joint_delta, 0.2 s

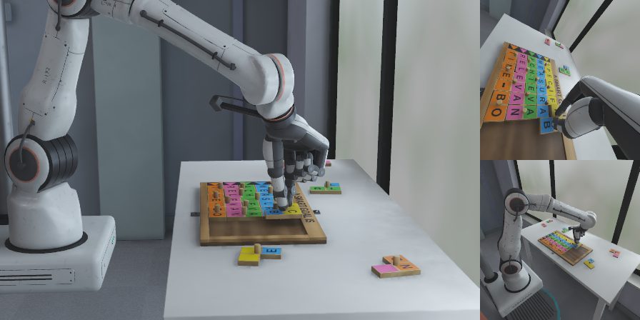R joints 24 11 106 21 75 -122, 561 -77 56, 0 0 -100, 54 84 0, 0, tips 20 52 177, 23 80 178, 9 63 92, -14 60 82, -31 58 74. Torso joints 304. Base. Camera 384 -1474 448, 6 97 -22, 100 -6 0

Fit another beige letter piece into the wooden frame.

R498499501499496503500t501506499i501494498m500500500r500500500l501499501 B500500500
